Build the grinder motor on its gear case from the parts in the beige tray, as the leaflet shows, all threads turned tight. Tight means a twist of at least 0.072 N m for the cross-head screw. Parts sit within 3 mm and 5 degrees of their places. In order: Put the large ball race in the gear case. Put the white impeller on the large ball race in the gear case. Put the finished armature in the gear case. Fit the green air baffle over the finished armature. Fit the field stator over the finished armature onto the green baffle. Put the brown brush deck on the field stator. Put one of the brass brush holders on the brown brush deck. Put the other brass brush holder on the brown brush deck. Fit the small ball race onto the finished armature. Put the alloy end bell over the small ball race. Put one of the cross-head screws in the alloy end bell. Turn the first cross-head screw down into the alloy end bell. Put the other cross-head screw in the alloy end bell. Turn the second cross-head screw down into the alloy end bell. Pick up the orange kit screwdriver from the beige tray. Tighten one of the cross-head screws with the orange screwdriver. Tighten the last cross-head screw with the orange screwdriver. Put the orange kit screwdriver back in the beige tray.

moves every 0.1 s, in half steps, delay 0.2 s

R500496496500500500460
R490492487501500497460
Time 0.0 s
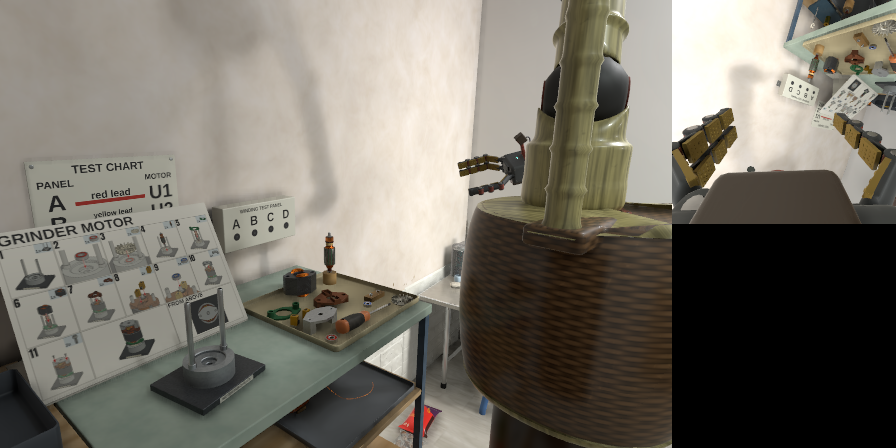C512 R590535546406528517493534406132e638419500

R474486472502500495460
R452478450503498488500
R430470427504496480460
R415464414503496472460
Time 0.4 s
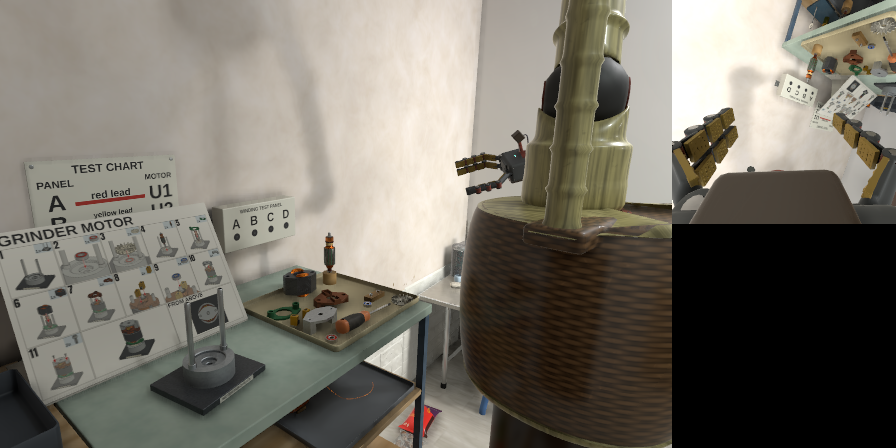C512 R587533543406531518493534406128e636416498

R412462406503496468460
R413462408505492464460
R415462407505490463460
R420464414504490461460
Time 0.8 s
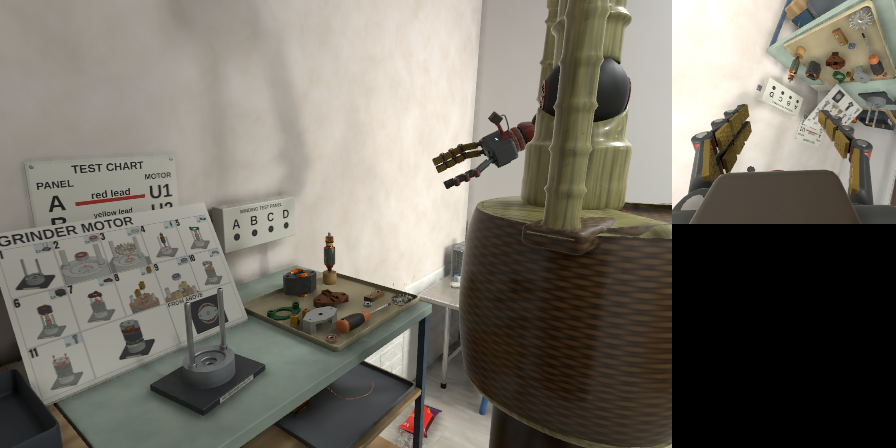C512 R569527525414549517503537407094e620399481

R427466419503490463460
R432468426504490465460
R438470434503490468500e489476368
R443472439501490469500e511492387
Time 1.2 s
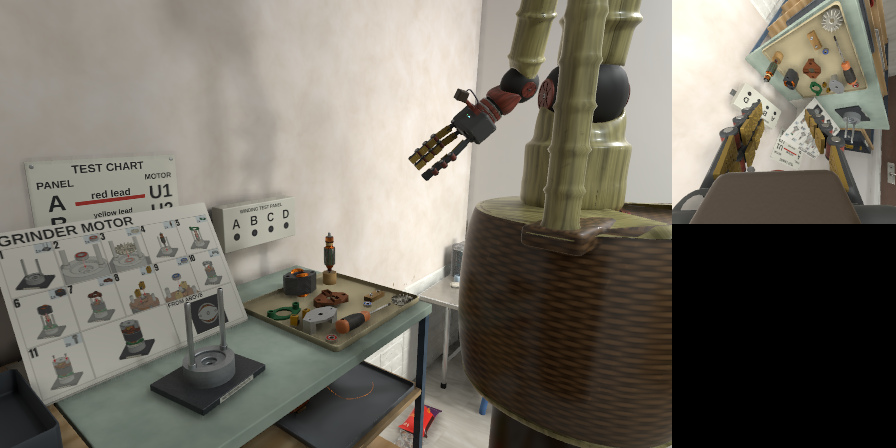C512 R552521508430570513519536409057e602384450

R443472440499490470500e524496414
R444472442500490471500e530494446
R443472445499490474500e530492475
R442472443499490474500
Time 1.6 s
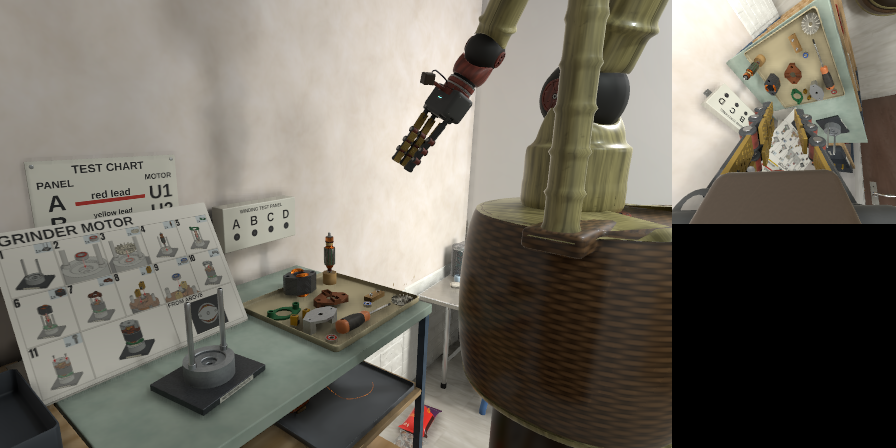C512 R539516494447584510532531411031e603380426

R442470441498490472500
R438472438498490472500
R434470434497488470500
R426466422495488469500
